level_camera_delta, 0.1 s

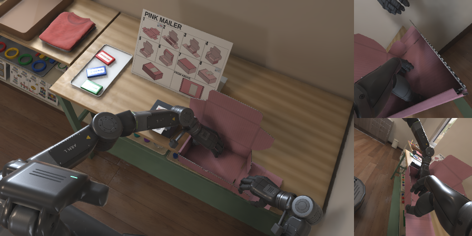R 256 1072 366, -26 95 15, -64 -29 71, 40, tips 15 19 124, 21 73 125, 4 75 125, -12 74 122, -27 75 109. L 132 1167 595, 10 99 14, -88 2 48, 84, tips 15 4 124, 21 -96 126, 4 -95 126, -12 -97 121, -27 -96 107. Base. Camera 1924, 1 84 54, 100 -1 0

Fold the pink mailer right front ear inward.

R482519471486500498484t500509500i500495500m500489500r500495500l500496500 L497513500501500500485t500488501i499504500m500502500l500498500 B500500500
